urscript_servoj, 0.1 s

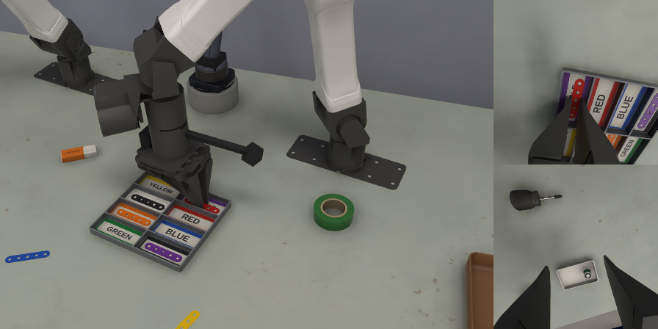R joints -1 27 70 85 87 0, 399 -295 127, -4 5 -100, 2 100 5, 75. L joints 46 10 119 52 91 -45, 266 135 14, 0 2 -100, 100 -2 0, 12. Camera 770 496 627, -66 -36 -66, -47 88 -2
servoj([-0.0137, 0.4763, 1.2166, 1.4853, 1.5178, 0.0043]) # right
rq_move(0) # right
servoj([0.8020, 0.1782, 2.0726, 0.8991, 1.5838, -0.7879]) # left
rq_move(216) # left

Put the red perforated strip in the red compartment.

servoj([0.8020, 0.1702, 2.0636, 0.9139, 1.5781, -0.7879]) # left
rq_move(228) # left
